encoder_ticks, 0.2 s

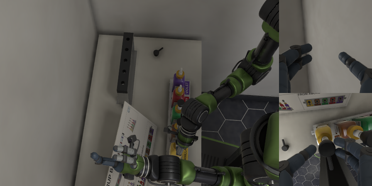R joints -55 -10 119 18 -78 139, 278 92 256, 12 -6 -99, 8 -99 7, 33, tips 0 -26 145, 12 24 146, -12 25 147. L joints 15 -18 142 0 -12 0, 460 323 736, 45 12 88, 85 23 -47, 50, tips 0 34 146, 12 -33 147, -12 -33 147. Torso joints 837. Base. Camera 311 484 1548, 13 -39 -91, -96 -29 -1
1417,1939,3403,2252,1165,3634,33,0,-26,145,12,24,146,-12,25,147,2218,1843,3665,2045,1910,2051,50,0,34,146,12,-33,147,-12,-33,147,837,0,0,2048

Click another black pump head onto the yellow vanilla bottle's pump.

1417,1939,3403,2252,1165,3635,40,0,-28,145,12,28,146,-12,28,147,2218,1843,3665,2044,1910,2051,50,0,34,146,12,-33,147,-12,-34,147,837,0,0,2048
